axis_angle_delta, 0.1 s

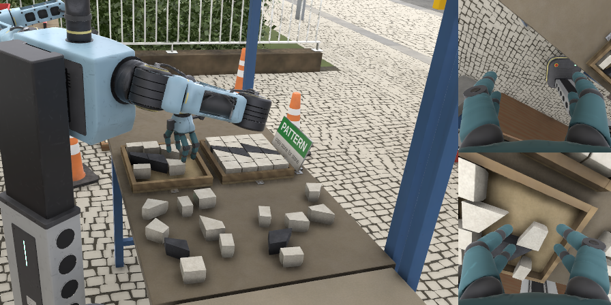R 360 -84 921, 1 1 -100, -23 -97 -1, 66, tips 19 -41 131, 19 41 131, -19 41 131, -19 -40 131. L 352 405 1090, 0 0 -100, 0 -100 0, 112, tips 19 66 131, 19 -66 131, -19 -66 131, -19 66 131. Base. Camera -761 -1058 1646, 74 52 -44, 60 -80 7

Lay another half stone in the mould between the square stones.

right position: -1.4 -7.6 0.0; rotation: -0.05 0.06 1.00 10.5; gripper: 6.6; thumb: 0.0 -0.1 0.0; index: 0.0 0.0 0.0; middle: 0.0 0.0 0.0; ring: 0.0 -0.1 0.0
left position: 0.0 0.0 0.0
